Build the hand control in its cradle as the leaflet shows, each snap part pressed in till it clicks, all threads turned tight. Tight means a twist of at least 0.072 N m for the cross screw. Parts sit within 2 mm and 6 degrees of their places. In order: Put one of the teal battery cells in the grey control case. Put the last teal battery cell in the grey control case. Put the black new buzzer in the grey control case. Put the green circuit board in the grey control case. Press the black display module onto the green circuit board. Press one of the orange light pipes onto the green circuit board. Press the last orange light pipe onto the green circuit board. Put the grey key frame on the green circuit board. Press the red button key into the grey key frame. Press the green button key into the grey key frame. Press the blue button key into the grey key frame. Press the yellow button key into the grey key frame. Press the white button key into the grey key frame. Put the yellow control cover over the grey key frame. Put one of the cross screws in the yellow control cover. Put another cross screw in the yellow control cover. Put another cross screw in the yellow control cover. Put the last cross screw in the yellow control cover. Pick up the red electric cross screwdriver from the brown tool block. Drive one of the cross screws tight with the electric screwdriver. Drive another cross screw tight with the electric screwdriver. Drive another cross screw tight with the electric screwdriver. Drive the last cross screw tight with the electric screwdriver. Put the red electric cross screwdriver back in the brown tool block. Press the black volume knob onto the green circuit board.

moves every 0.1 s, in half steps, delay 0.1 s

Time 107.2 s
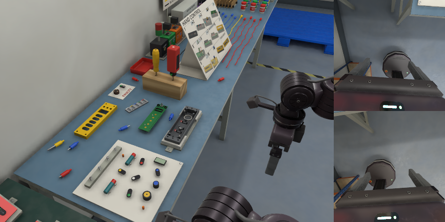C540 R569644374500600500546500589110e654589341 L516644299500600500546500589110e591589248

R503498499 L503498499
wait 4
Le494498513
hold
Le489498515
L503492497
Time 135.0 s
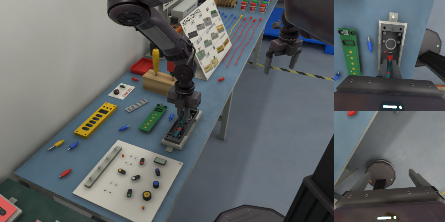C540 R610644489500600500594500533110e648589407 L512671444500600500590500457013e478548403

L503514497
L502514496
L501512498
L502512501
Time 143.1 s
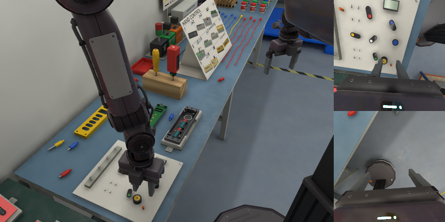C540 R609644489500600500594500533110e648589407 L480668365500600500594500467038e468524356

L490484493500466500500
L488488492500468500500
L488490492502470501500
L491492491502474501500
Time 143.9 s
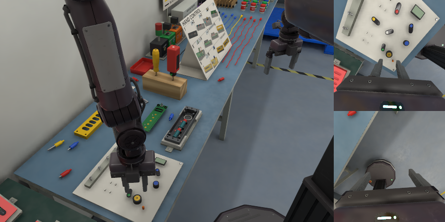C540 R610644489500600500594500533110e648589407 L475663363499600500600501507038e469518352

hold
L501516498
L501534498
L501550498501500498500
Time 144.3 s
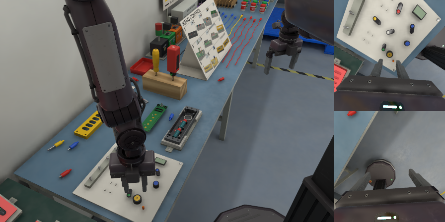C540 R610644489500600500594500533110e648589407 L475664363499600500600501508038e469520353

L500556500
L502546501
L503528499
L503514499
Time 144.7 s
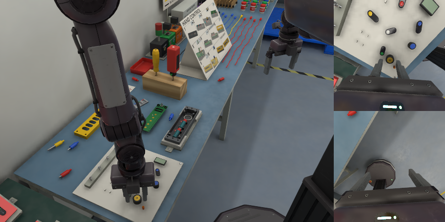C540 R609644489500600500594500533110e648589407 L475675363500600500600500508038e468530359

hold
hold
hold
hold
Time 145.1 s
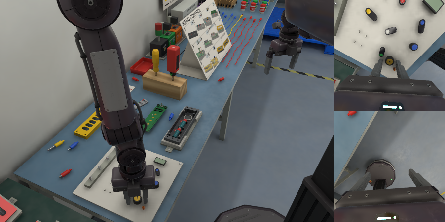C540 R610644489500600500594500533110e648589407 L475677363500600500600500508038e469532360

hold
L501498498
hold
hold
hold
L502498501500500500462
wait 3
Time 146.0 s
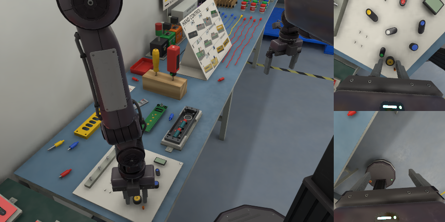C540 R610644489500600500594500533110e648589407 L475677363500600500600500508032e469532360

hold
hold
L503490499
L503474499
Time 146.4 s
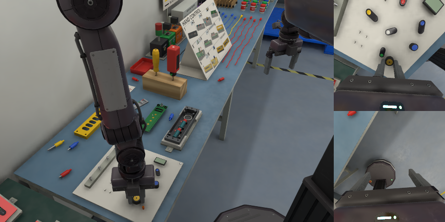C540 R610644489500600500594500533110e648589407 L475677363500600500600500508024e469532360

L503452499
L504428502
L510414516500504500500
L520416538500508500500
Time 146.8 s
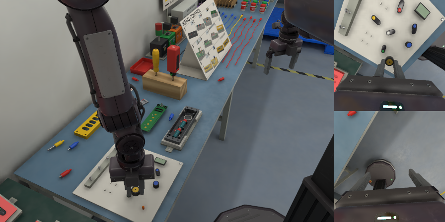C540 R609644489500600500594500533110e648589407 L475665363500600500600500507024e468522355

L530434560500510500500
L539458577500512500500
L544480591498514499500
L545494593500516500500
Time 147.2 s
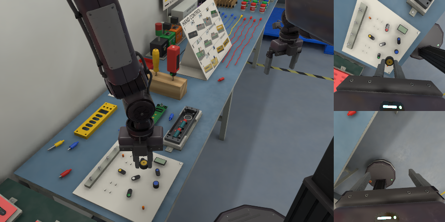C540 R610644489500600500594500533110e648589407 L483652381500600500600500498024e469514350

L545498593500516500500
L545500593500516500500
L546500592500516500500
L546498592500514500500
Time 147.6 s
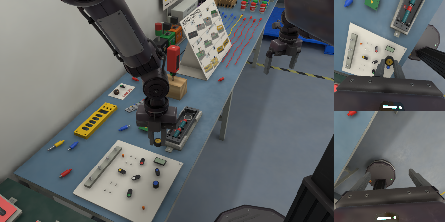C540 R609644489500600500594500533110e648589407 L491652399500600500599500487024e468521357

L545498593499514502500e495546573
L545498593499516502500e499544583
L545498593500516500500
L544500591500516500500
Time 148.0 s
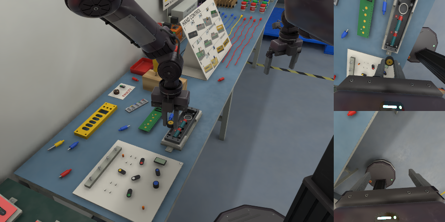C540 R610644489500600500594500533110e648589407 L501652420499600500597500475024e467532372

L544500591502516501500
L546500592502514501500
L545510589500514500500
L542528585500514500500
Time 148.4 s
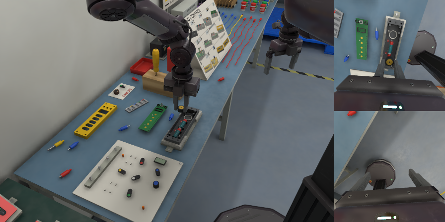C540 R610644489500600500594500533110e648589407 L511653440499600500593501464024e470540390

L533550568500512500500
L522568543500508500500e544538558
L512568521502504501500
L506550505
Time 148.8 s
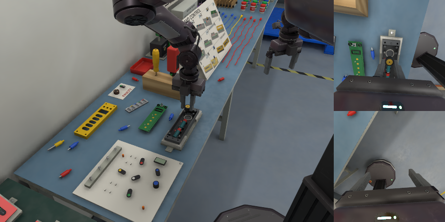C540 R610645489500600500594500533110e649589407 L517667454499600499590500457024e481551407

L502528496
L499510497
hold
hold
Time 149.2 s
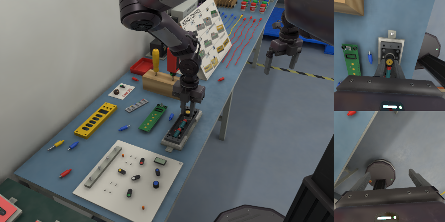C540 R610644489500600500594500533110e649589407 L517671454499600500590501457024e483553407

hold
L503504499
L503512499
L503516497
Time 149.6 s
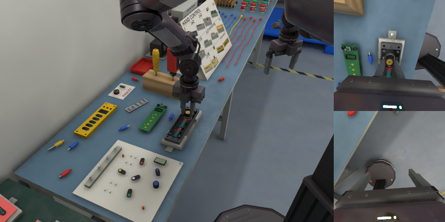C540 R610644489500600500594500533110e648589407 L517672454499600500590501457024e483553407

L501516498
L501514498
L501510498
L503506499
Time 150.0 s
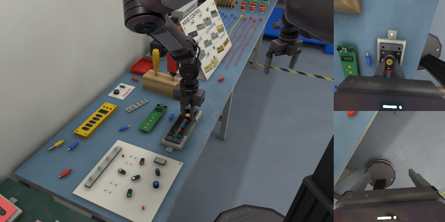C540 R610644489500600500594500533110e648589407 L517675454499600500590501457024e485555408

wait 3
L501500498500500500510
L501500498500500500505
hold
hold
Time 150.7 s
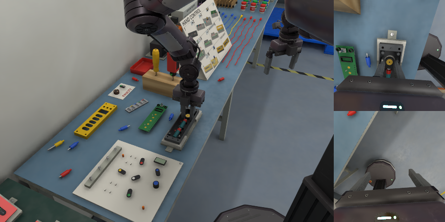C540 R610644489500600500594500533110e648589407 L517676454500600500590500457024e485555408

hold
hold
L503500499500500500500
hold
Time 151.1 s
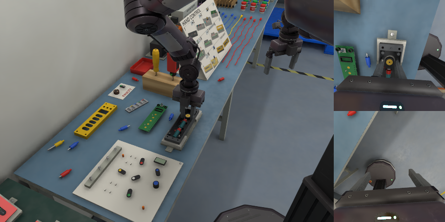C540 R610644489500600500594500533110e648589407 L517676454500600500590500457029e485555408

L501488498
L501472498
L496448500
L489422499e469460490
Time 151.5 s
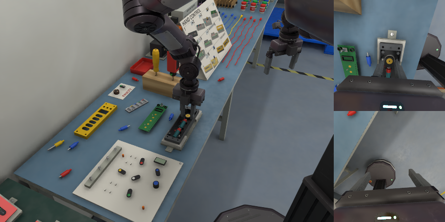C540 R610644489500600500594500533110e648589407 L517673454500600500590500457029e484554408

L469414501e463450485
L442426502
L416448505
L402476508
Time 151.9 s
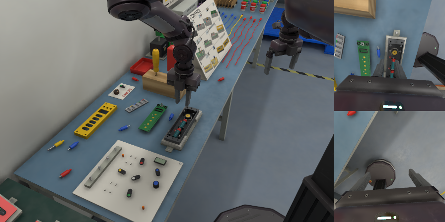C540 R610645489500600500594500533110e648589407 L510657455499600500590501457029e476544403

L400504507
L411526507
L434538505
L467538500
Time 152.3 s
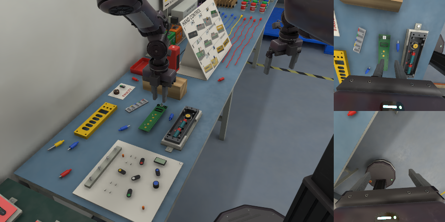C540 R609644489500600500594500533110e648589407 L488657457500600500590500457029e473541399

L491526500
L501510498
hold
hold
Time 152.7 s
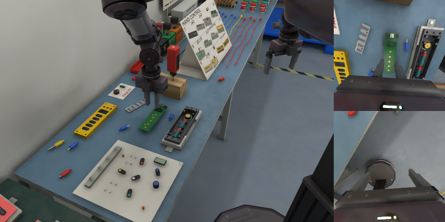C540 R610644489500600500594500533110e648589407 L483663457500600500590500457029e475544401

hold
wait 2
L504498500
hold
hold
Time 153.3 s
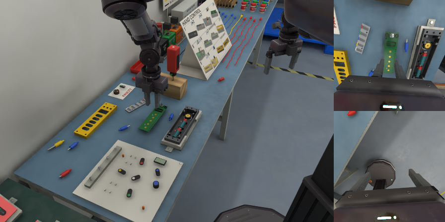C540 R609644489500600500594500533110e648589407 L484663457500600500590500457029e475544401

hold
L503510497500500500531
L503524497
L503534497e517516521
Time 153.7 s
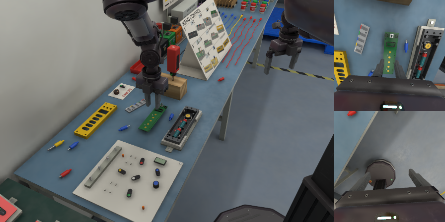C540 R610644489500600500594500533110e648589407 L484665457500600500590500457029e476545401

L504536500
L504536502
L503536499
L501530498
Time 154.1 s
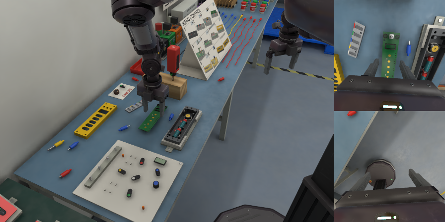C540 R610644489500600500594500533110e648589407 L484673457500600500590500457060e479549405

L502522496
L503512499
hold
hold
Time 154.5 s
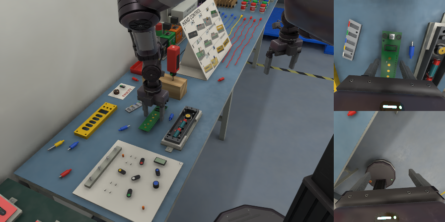C540 R610644489500600500594500533110e649589407 L484678457500600500590500457060e482552407

hold
L503496499500500500460
L503496499500500500460
L501498498500500500460
hold
L503498497500500500460
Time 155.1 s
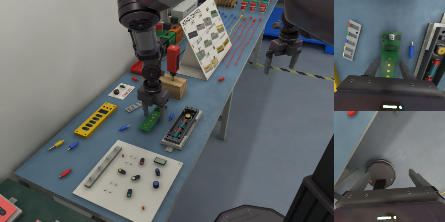C540 R610644489500600500594500533110e649589407 L484678457500600500590500457054e482552407

L503498499500500500490
L503490499500500500490
L503478499500500500490
L503458499
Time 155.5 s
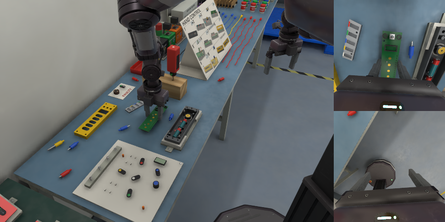C540 R610644489500600500594500533110e649589407 L484677457500600500590500457045e482552406

L506436496
L518422490
L538422480
L557436471e478468477
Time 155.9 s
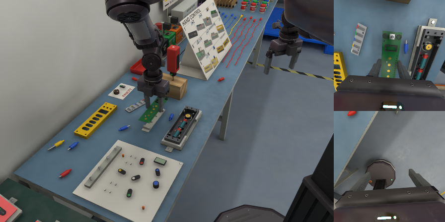C540 R609644489500600500594500533110e648589407 L486665456500600500590500457045e476545401

L574460464
L584488461500500500500
L585512460
L573534465
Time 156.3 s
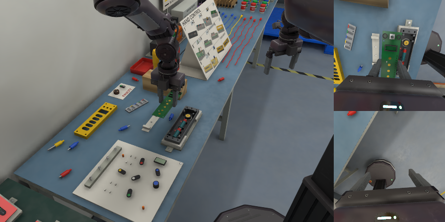C540 R610644489500600500594500533110e648589407 L503656448500600500590500457045e473542396

L551554475
L528558487
L511544494
L503524497
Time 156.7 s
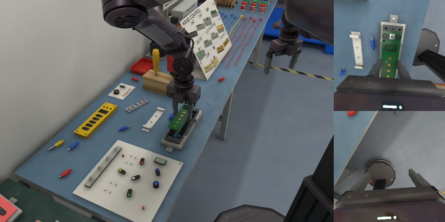C540 R610644489500600500594500533110e648589407 L512666444500600500590500457045e476548398

L502508496
hold
hold
L503504499499500502500
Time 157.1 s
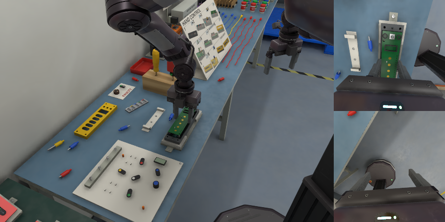C540 R610644489500600500594500533110e648589407 L512669443500600500590500457045e477550398

L503512499
L503514499
L501510498
L501506498
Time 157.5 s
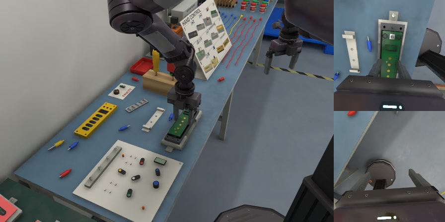C540 R610644489500600500594500533110e648589407 L512672443499600499590500457045e478551399

hold
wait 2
L501502498500500500510
L501502498500500500508
hold
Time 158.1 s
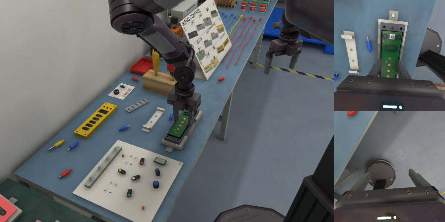C540 R610644489500600500594500533110e648589407 L512672443500600499590500457045e479551399

hold
hold
hold
L503490497e497492505
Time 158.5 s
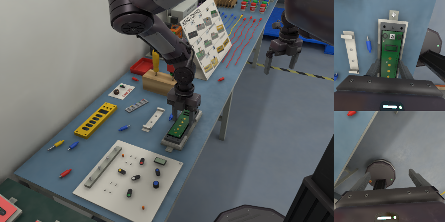C540 R610644489500600500594500533110e648589407 L512672443500600499590500457053e479552399

L503474497
L501448498
L498424495
L491414481
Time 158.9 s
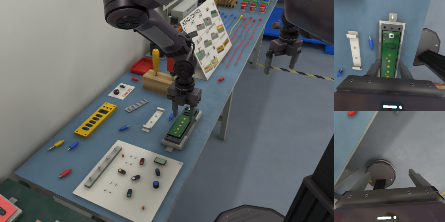C540 R610644489500600500594500533110e648589407 L512665443500600499590500457053e476548398

L482416457
L471434434
L461460416500498500500
L458482406
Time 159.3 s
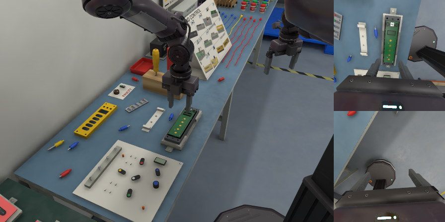C540 R610644489500600500594500533110e648589407 L507649433500600500590500457053e469538386

L457496403
L456506405
L459516406
L465534418
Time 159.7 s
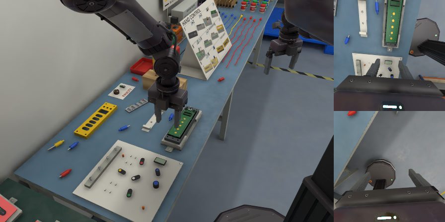C540 R609644489500600500594500533110e648589407 L497649412500600500591500458053e466528368

L473556439
L484562464502498501500
L494550484
L500528496
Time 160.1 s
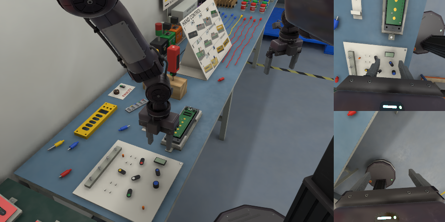C540 R609644489500600500594500533110e648589407 L491660400500600500591500458053e467528363

L503510497
hold
hold
hold
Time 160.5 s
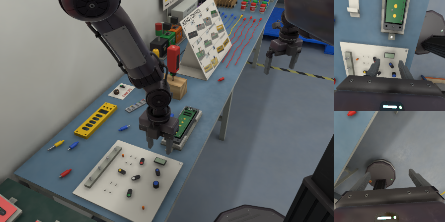C540 R610644489500600500594500533110e648589407 L491663400500600500591500458053e467530364

L502510501e500508515
L502522501
L504536502500502500500
L504548495
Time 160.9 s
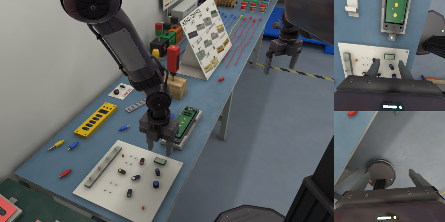C540 R609644489500600500594500533110e648589407 L491668400500600500591500458053e468533368

L503548497
L503538499
L502526501
L503518499
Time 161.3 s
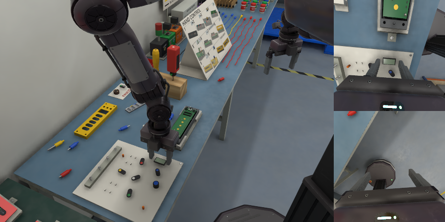C540 R609644489500600500594500533110e648589407 L491676400500600500591500458053e469539372

L503510499
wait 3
L503498499500500500460
L503498499500500500460
L502498501500500500460
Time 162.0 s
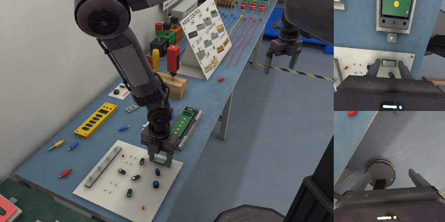C540 R610644489500600500594500533110e648589407 L491678400500600500591500458053e470541373

hold
L503498499500500500460
L501498498500500500462
hold
